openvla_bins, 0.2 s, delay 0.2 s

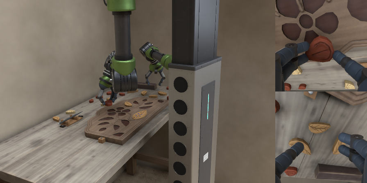R 109 -55 1769, -9 88 46, -100 -7 -4, 58, tips 0 -38 145, 12 37 147, -12 37 147. L -164 52 1483, 0 88 47, -73 32 -61, 38, tips 0 28 145, 12 -27 146, -12 -28 147. Base. Camera 560, -3 -96 -29

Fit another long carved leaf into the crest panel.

141 129 144 124 84 112 117 128 128 128 128 128 128 128 128 128 132 133 125 126 151 136 47 128 129 128 128 126 128 128 127 128 128 128 128
